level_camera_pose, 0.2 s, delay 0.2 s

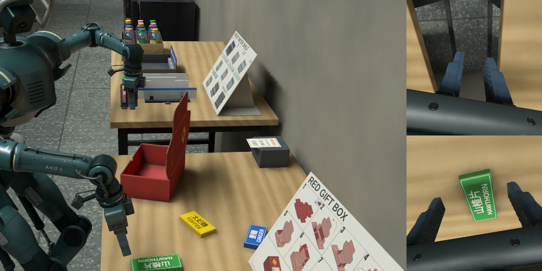R -166 807 1143, 22 97 4, -22 1 97, 81. L -238 753 1961, 0 100 -1, 13 1 99, 26. Base. Camera 1682, 2 41 91, 100 -4 0
R458702536522597504478501597081 L440688740500600499513501599026 B500500500

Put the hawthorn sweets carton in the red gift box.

R464706537522597504478501597084
